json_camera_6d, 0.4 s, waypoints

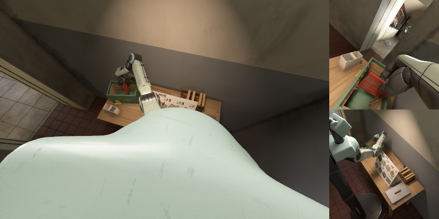R -333 -228 914, -8 42 90, -99 -10 -5, 0, tips 19 46 149, 31 65 150, 8 66 150, -14 51 69. Base. Camera 966, 0 -40 -91
{"arm": {"position": [-0.333, -0.228, 0.914], "rotation": [-0.073, 0.900, -0.429, -0.994, -0.102, -0.045], "gripper": 0.000, "thumb": [0.019, 0.046, 0.149], "index": [0.031, 0.065, 0.150], "middle": [0.008, 0.066, 0.150], "ring": [-0.014, 0.051, 0.069]}, "base": [0.000, 0.000, 0.000]}

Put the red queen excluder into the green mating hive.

{"arm": {"position": [-0.333, -0.224, 0.918], "rotation": [-0.074, 0.918, -0.390, -0.994, -0.101, -0.049], "gripper": 0.000, "thumb": [0.020, 0.054, 0.146], "index": [0.030, 0.062, 0.149], "middle": [0.008, 0.063, 0.148], "ring": [-0.014, 0.050, 0.069]}, "base": [0.000, 0.000, 0.000]}
